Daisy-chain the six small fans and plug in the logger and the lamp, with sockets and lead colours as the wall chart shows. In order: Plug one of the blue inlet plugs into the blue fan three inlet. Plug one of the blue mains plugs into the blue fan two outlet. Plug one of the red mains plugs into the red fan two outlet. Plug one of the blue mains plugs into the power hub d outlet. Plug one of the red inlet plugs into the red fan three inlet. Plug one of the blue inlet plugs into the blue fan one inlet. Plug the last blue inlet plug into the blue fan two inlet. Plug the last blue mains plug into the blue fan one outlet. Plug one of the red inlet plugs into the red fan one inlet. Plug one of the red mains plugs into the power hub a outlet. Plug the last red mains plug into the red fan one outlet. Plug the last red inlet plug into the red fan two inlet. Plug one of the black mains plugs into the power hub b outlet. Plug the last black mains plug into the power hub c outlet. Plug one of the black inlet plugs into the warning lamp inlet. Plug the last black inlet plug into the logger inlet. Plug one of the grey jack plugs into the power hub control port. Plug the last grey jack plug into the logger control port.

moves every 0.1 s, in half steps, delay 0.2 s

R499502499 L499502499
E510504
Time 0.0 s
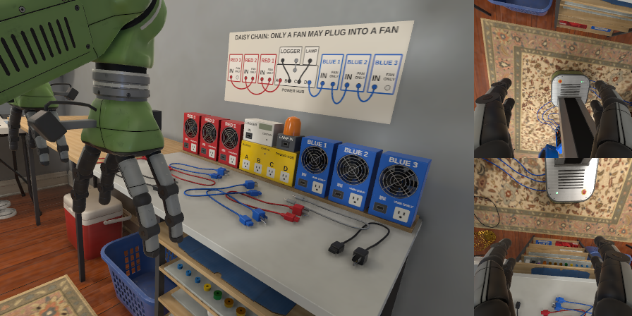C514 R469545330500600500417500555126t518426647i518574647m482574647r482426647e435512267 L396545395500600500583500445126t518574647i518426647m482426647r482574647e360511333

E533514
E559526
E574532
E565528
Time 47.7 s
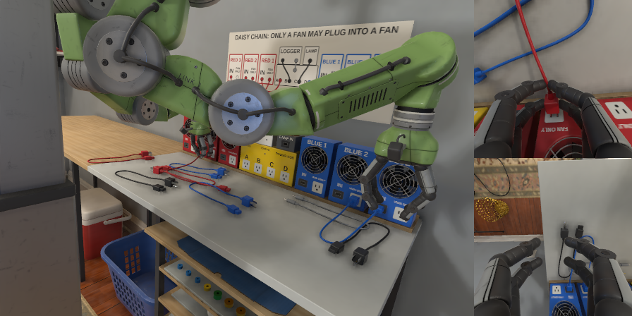C514 R579549370506600506424500565036t518474646i518526646m482526646r482474646e502512359 L471576537516598513434501575000t519498644i518482644m482482646r482515646e427526460

hold
hold
L504502507
L509502511
L511500514
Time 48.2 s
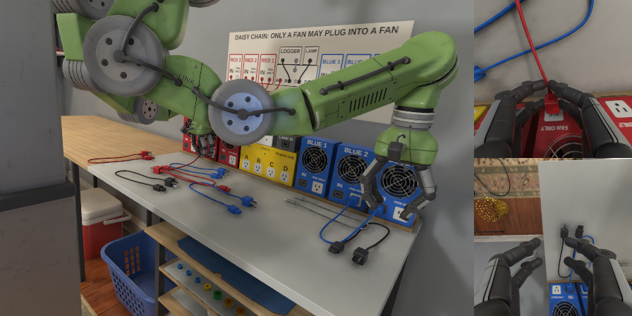C514 R579549370506600507424500565036t518474646i518526646m482526646r482474646e502512359 L471576537516598513434501575000t519498644i518482644m482482646r482515646e427525461

L514500515
L515500517
L516500518
L515500517
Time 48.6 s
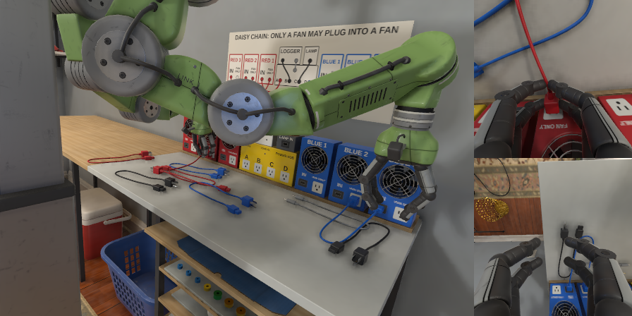C514 R578549369506600507424500565036t518474646i518526646m482526646r482474646e502512359 L472576539516598513434501575000t519498644i518482644m482482646r482515645e429524463

hold
hold
L504500507
L500500500
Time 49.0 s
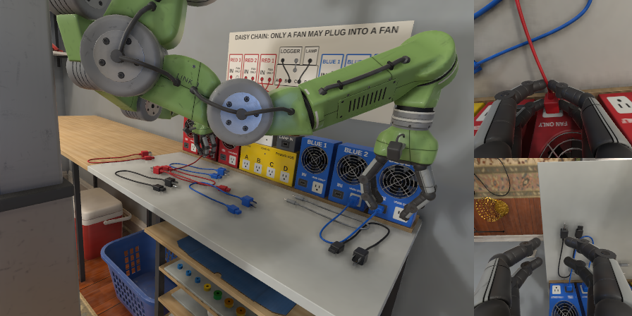C514 R578549369506600507424500565036t518474646i518526646m482526646r482474646e502512359 L473576540516598512434501575000t519498644i518482644m482482646r482515645e429524464

L499500498
L498500497
L498500497
L498500497
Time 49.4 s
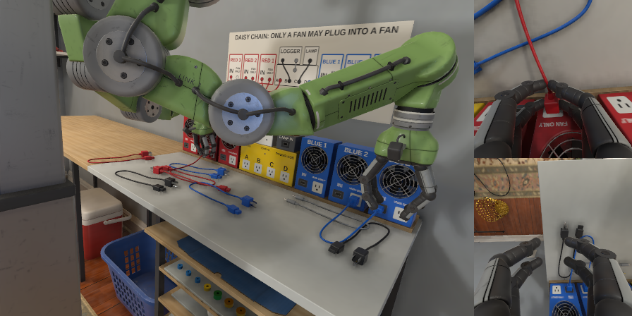C514 R579549370506600506424500565036t518474646i518526646m482526646r482474646e503512359 L473576540516598513434501575000t519498644i518482644m482482646r482515646e429524463

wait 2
R491504505500504500500 L499500498t500482487i500531484m500539478r500464479
R483506518500508500500 L502500499t500499496i500517494m500523490r500481491
R478510541502516499500 Lt500520502i500499501m500501499r500502499
R478514565502526499500 L500500500t500526503i500491503m500492501r500510501
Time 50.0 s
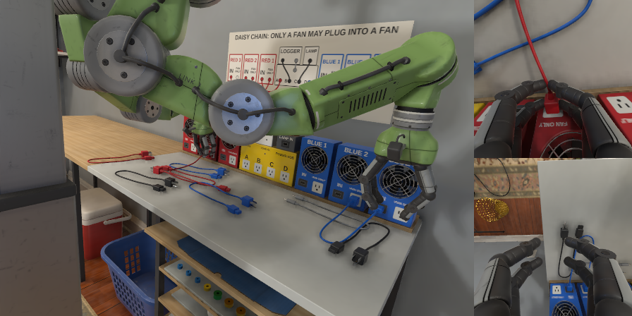C514 R578549371506600506425500567036t518474646i518526646m482526646r482474646e501513359 L473576539516598513434501575000t519499644i518483644m482482646r482515646e429524462

R483518592502538499500 L499502503t500526503i500486503m500491500r500511501
R485518610502546499500 Lt500513501m500491500r500510501
R469518619502550496500 Lt500504500i500496500m500496500r500504500
R450518619502552496500 Lt500499500m500499500
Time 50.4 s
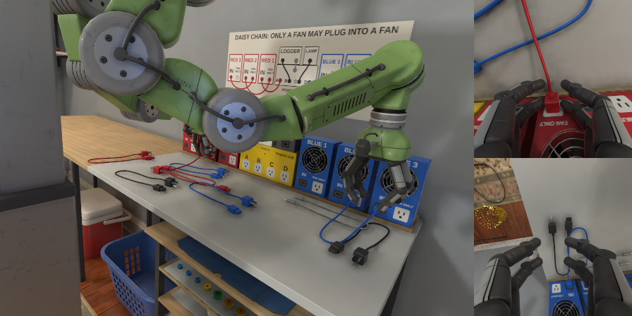C514 R574552386508600505441500581036t518474646i518526646m482526646r482474646e500518363 L473576540516598513434501575034t519526647i518475646m482475647r482525647e429524463

R432518611502554496500 L499500498i500501500m500501500r500499500
R421516606503554498500 L498498497r500499500
R410518599503554498500 L493488492m500501500
R406518592503552498500e480510521 L486476485
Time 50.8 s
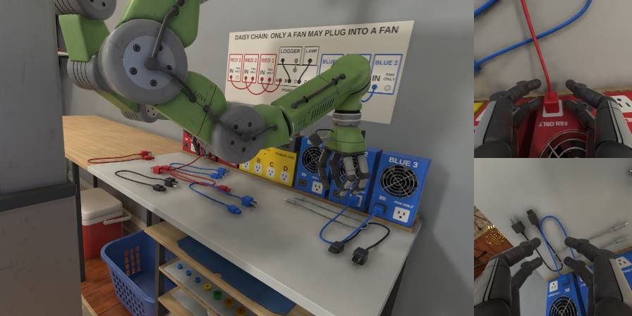C514 R564555410512599501475502597036t518474646i518526646m482526646r482474646e497524368 L473576540516598513434501575037t519526647i518473646m482473647r482527646e429524463

R398518578502552496500e476496514 L468458477e497496495
R391518568502554496500 L449444470499500503500
R384520556502556499500 L422444468498498504500
R384520547502556499500 L402454466496494505500
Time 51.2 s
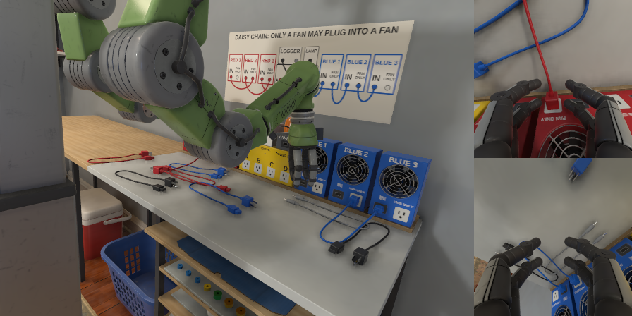C514 R544558428515599497513501599036t518474646i518526646m482526646r482474646e492526371 L469569537516598513434500575037t519526647i518474647m482474646r482526647e426525459

R389526544502556499500 L390464468496492505500
R399534545501552497500 L387470468494492506500
R424546541500540500500 L385474469492492507500
R452556533501528502500 L385474469492492507500
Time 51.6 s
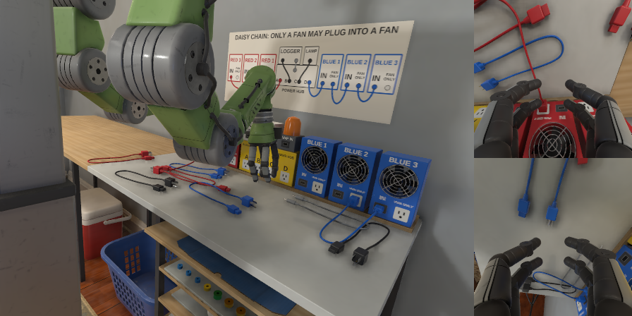C514 R521563438515599492550500586036t518474646i518526646m482526646r482474646e488528375 L449560530513598513431500572037t519526647i518474647m482474646r482526647e417525452

R480550517501516502500 L385474469492492507500
R495536503 L388474469492492507500
R501520497 L395476470494494506500
R501510497 L406480472496494505500
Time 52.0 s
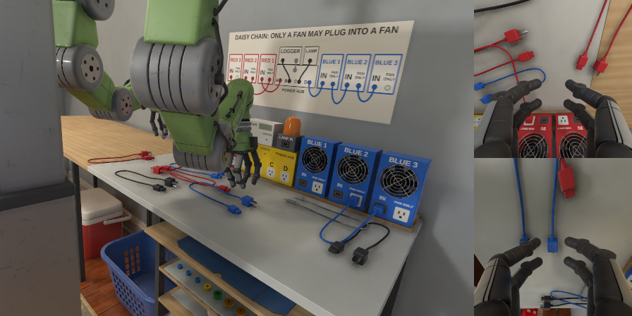C514 R512572444514598488565500576036t518474646i518526646m482526646r482474646e488533378 L426554524509599509427500568037t519526647i518474647m482474646r482526647e411521446

L431488479496496505500
L457494486
L480498494
hold
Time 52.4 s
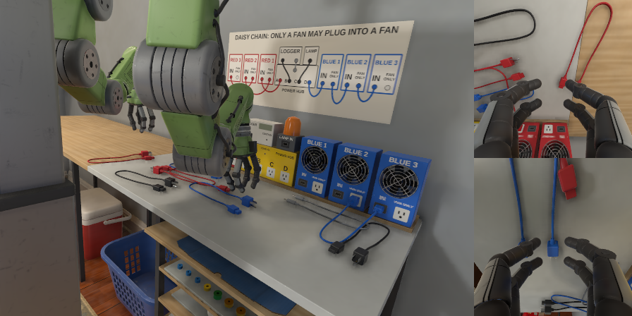C514 R512573443513598489565500576036t518474646i518526646m482526646r482474646e488534378 L409550519507600507425500566037t519526647i518474647m482474646r482526647e407518443

L499502498
R501504497
hold
hold
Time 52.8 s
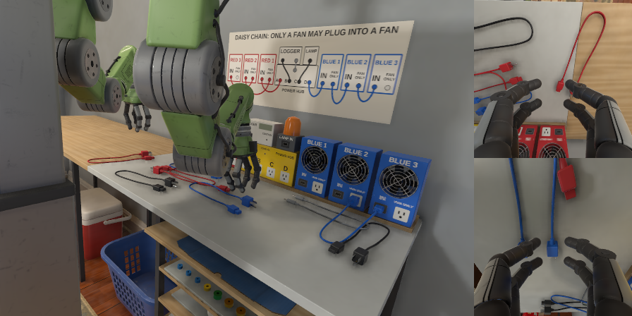C514 R512574444513598489565500576036t518474646i518526646m482526646r482474646e488534378 L407550519506600506425500566037t519526647i518474647m482474646r482526647e407517443

R501504497
R502506496 L502502496
hold
hold
hold
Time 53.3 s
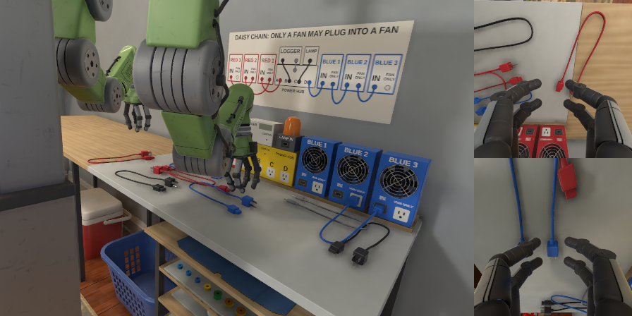C514 R512574443513598489565500576036t518474646i518526646m482526646r482474646e488534378 L407550519506600506425500566037t519526647i518474647m482474646r482526647e407517443

R501512497
R501522497500502500500
R501534497
R501540497e500508496
R501536497e499504494
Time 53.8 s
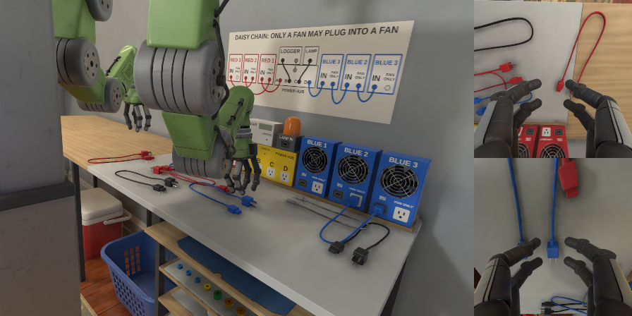C514 R512576443513598488565500576036t518474646i518526646m482526646r482474646e488536378 L407550519506600506425500566037t519526647i518474647m482474646r482526647e407517443

R501526497
R501516497
R501508497
hold
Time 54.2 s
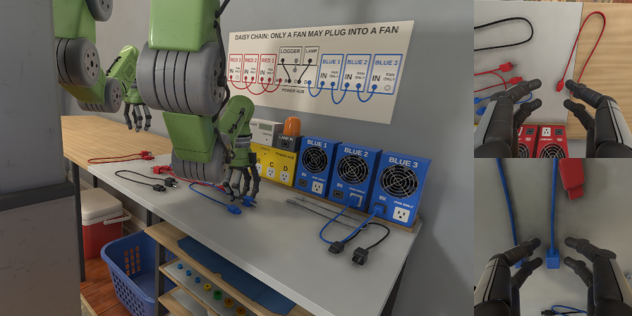C514 R512583443513598488565501576036t518474646i518526646m482526646r482474646e487537376 L407550519506600506425500566037t519526647i518474647m482474646r482526647e407517443

hold
R499504498
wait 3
Rt500505500i500495500m500495500r500505500
hold
hold
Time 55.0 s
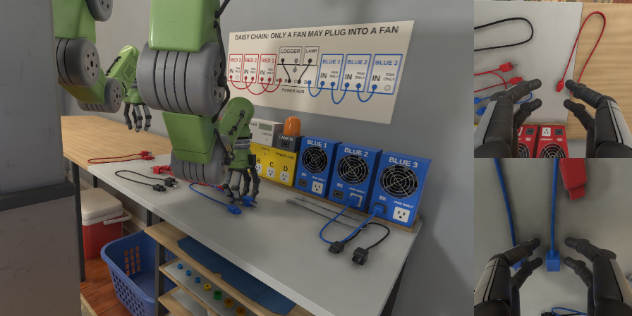C514 R512583443513598489565500576036t518474646i518526646m482526646r482474646e487538376 L407550519506600506425500566037t519526647i518474647m482474646r482526647e407517443

Rt500505500i500496500m500495500r500505500
Ri500496500m500496500r500504500
Rt500504500i500496500m500496500r500504500
Rt500504500i500496500m500495500r500505500
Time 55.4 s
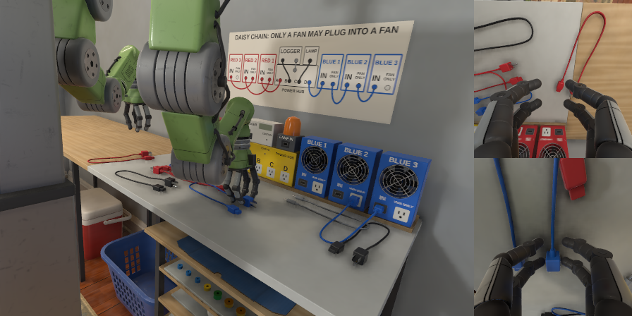C514 R512583443513598489565500576024t518480646i518521646m482520646r482480646e487538376 L407550519506600506425500566037t519526647i518474647m482474646r482526647e407517443

Rt500504500i500496500m500501500r500499500
Rt500504500i500496500m500501500r500499500
Rt500504500i500496500
Rt500504500i500496500
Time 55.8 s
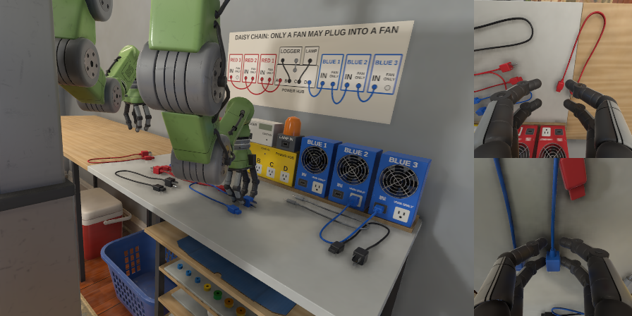C514 R512583443513598488565500576015t518485646i518516646m482519647r482481647e487538376 L407550519506600506425500566037t519526647i518474647m482474646r482526647e407517443

Rt500504500i500496500
Rt500504500i500496500
Rt500504500i500496500
Rt500504500i500496500
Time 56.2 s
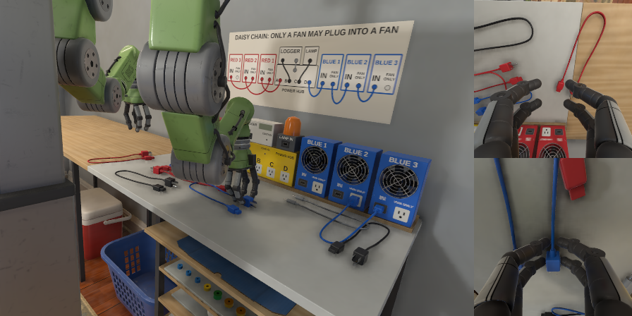C514 R512583443513598488565500576006t518490646i518512646m482520647r482480647e487538376 L407550519506600506425500566037t519526647i518474647m482474646r482526647e407517443

Rt500505500i500495500
Rt500505500
Rt500506500i500494500
Rt500507496i500490495m500491497r500509497
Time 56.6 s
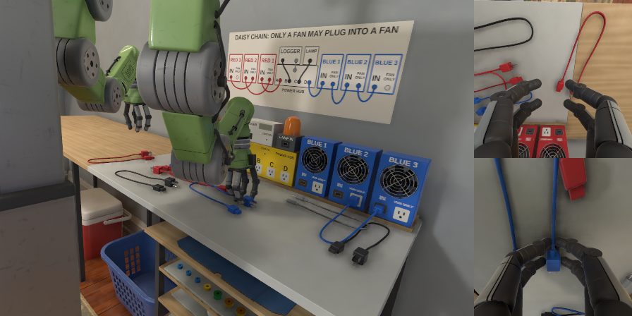C514 R512583443513598489565500576001t518493647i518510647m482520647r482480647e487537376 L407550519506600506425500566037t519526647i518474647m482474646r482526647e407517443

Rt500519489i500473485m500474489r500526489
Rt500529481i500460472m500460478r500539478
Rt500531480i500457469m500458475r500541475
R501498497t500524486i500465478m500466482r500534482
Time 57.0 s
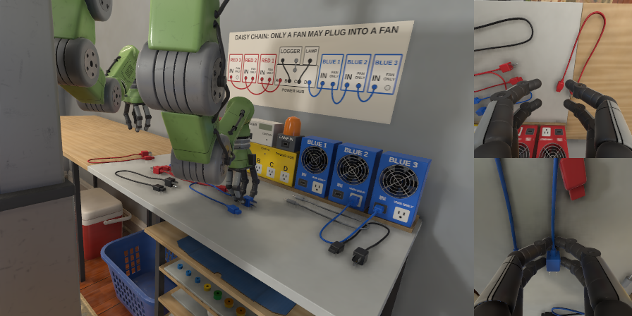C514 R512583443513598489565500576000t518495646i518508647m482517646r482483646e487538376 L407550519506600506425500566037t519526647i518474647m482474646r482526647e407517443

R501488497t500517491i500476487m500474489r500525489
R499472498500496500500t500513493i500480490m500480492r500520492
R500456500500490500500m500479492
R505444504500474500500
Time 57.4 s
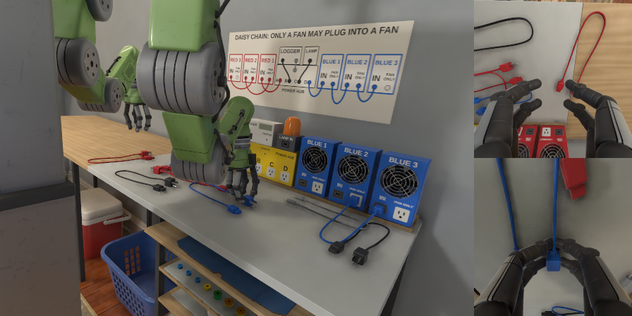C514 R512581443513598488565500576000t518496646i518507646m482517646r482483646e487537377 L407550519506600506425500566037t519526647i518474647m482474646r482526647e407517443

R513440513500452500500t501517491i500476486m500475488r500525489
R521448523499438498500t501520488i500472483m500470485r500528486
R529466532499432498500t501522487i500468480m500467483r500532484
R534484538500430500500t500525484i500465476m500464479r500536480
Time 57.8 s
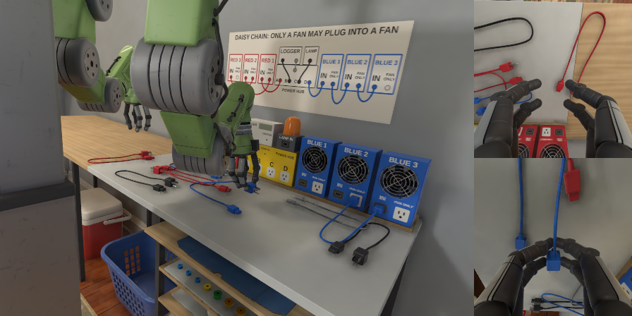C514 R514569445515598492545500589000t518496646i518507646m482517646r482483646e488531378 L407550519506600506425500566037t519526647i518474647m482474646r482526647e407517443

R539498537500428500500t500527482i500462473m500460476r500539477
R539506537499428498500t500528481i500460471m500459475r500540476
R539512537501430497500r500540475
R541520536502430499500
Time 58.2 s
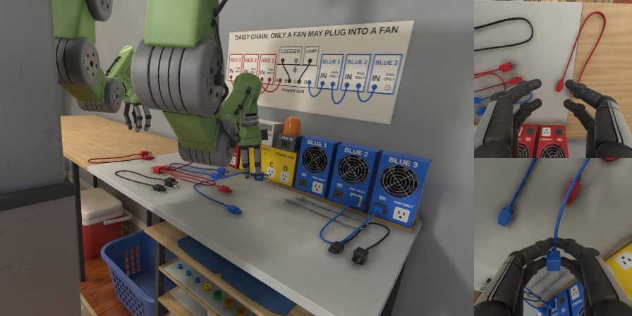C514 R521566453518598500496501600000t518497646i518507646m482517646r482484646e490530383 L407550519506600506425500566037t519526647i518474647m482474646r482526647e407517443

R542528535503430501500
R542534535502432499500
R544538539503436498500
R542534538502450499500
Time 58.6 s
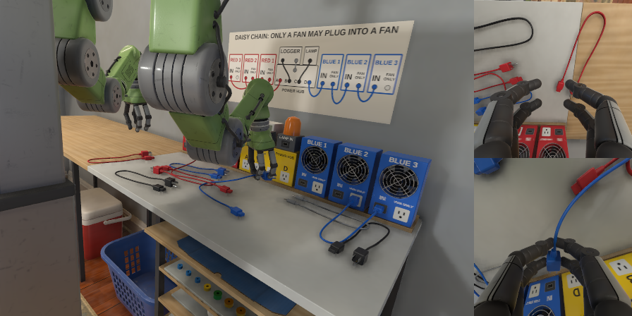C514 R529570461516598508449501586000t518497646i518506646m482517646r482484646e494530387 L407550519506600506425500566037t519526647i518474647m482474646r482526647e407517443

R537524534503468501500
R529514529503484501500
R520508521
R513504513502500499500
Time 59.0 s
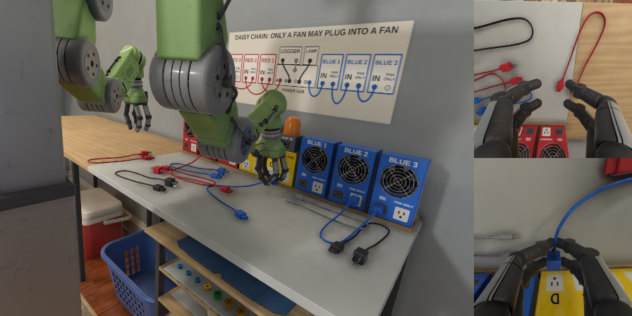C514 R538576469512598514425500566000t518497646i518506646m482517646r482484646e499529392 L407550519506600506425500566037t519526647i518474647m482474646r482526647e407517443

hold
R503502501
hold
hold
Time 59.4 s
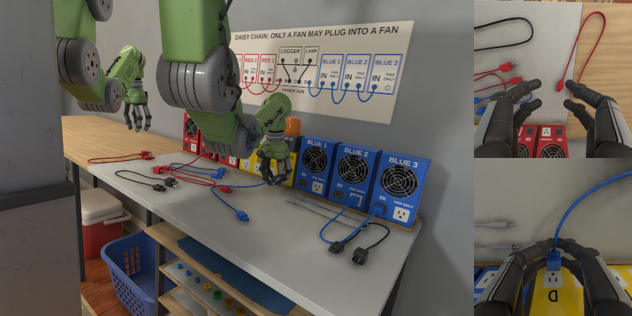C514 R540577472512598514424500565000t518497646i518506646m482517646r482484646e500528394 L407550519506600506425500566037t519526647i518474647m482474646r482526647e407517443

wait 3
R501500497
hold
hold
R499500498
hold
R501500497502500499500
R505498497509496495500
R508496498514494492500
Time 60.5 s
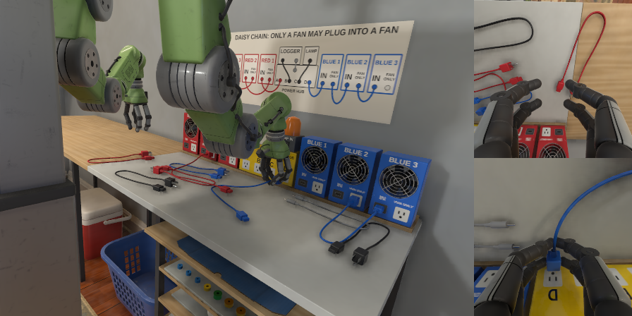C514 R540577472512598514424500565000t518497646i518506646m482517646r482484646e500528394 L407550519506600506425500566037t519526647i518474647m482474646r482526647e407517443

R506498499510494494500
hold
R503502501
R504504502
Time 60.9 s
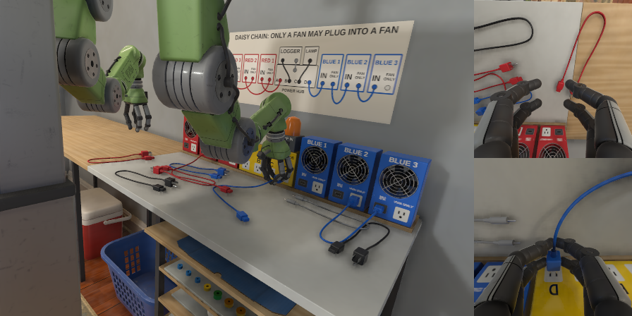C514 R541576473516596521422499563000t518497646i518506646m482517646r482484646e499530391 L407550519506600506425500566037t519526647i518474647m482474646r482526647e407517443

R505502504
R505500504
R505500504
R508502505
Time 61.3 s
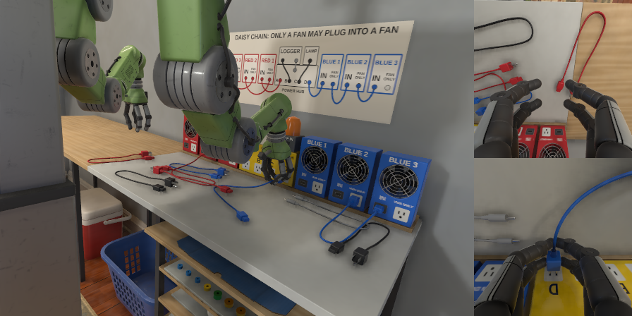C514 R542576474516596521422499563000t518497646i518506646m482517646r482484646e499530392 L407550519506600506425500566037t519526647i518474647m482474646r482526647e407517443

R508500505
R508500505
R505500504
hold
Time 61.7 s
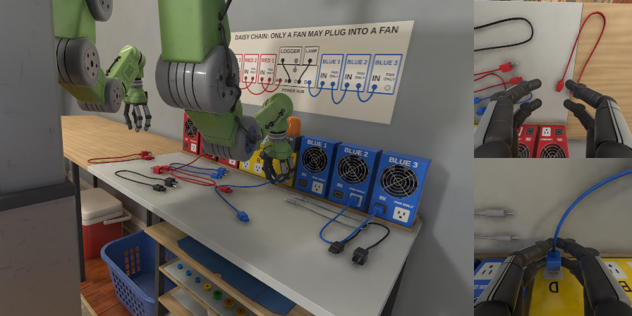C514 R543576475516597521422499563000t518497646i518506646m482517646r482484646e500529393 L407550519506600506425500566037t519526647i518474647m482474646r482526647e407517443

hold
R508502505
R511502510
R514500515
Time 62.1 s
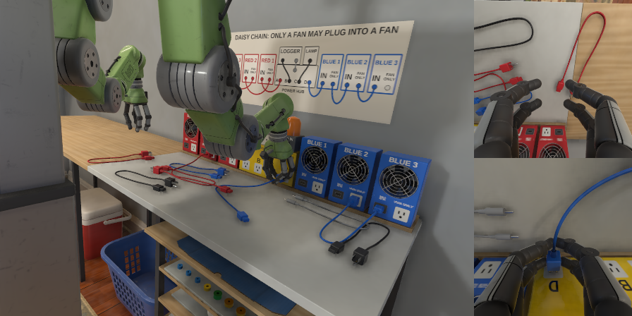C514 R543576475516597521422499563000t518497646i518506646m482517646r482484646e501529394 L407550519506600506425500566037t519526647i518474647m482474646r482526647e407517443

R515500514
R518500517 L502502499
R519500519r500540476
hold
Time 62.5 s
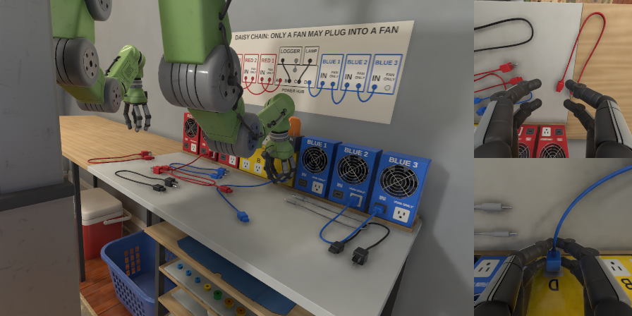C514 R545576477515597520422499563000t518497646i518506646m482517646r482484646e502527396 L407549518506600506425500566037t519526647i518474647m482474646r482526647e407517443

hold
hold
R508498505
R502498499
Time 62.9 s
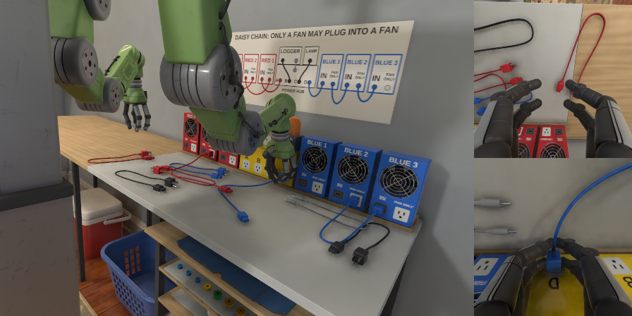C514 R545576478515597521422499563000t518497646i518506646m482517646r482484646e503527397 L407549518506600506425500566037t519526647i518474647m482474646r482526647e407517443

R498500497
R497498495
R497498495
hold
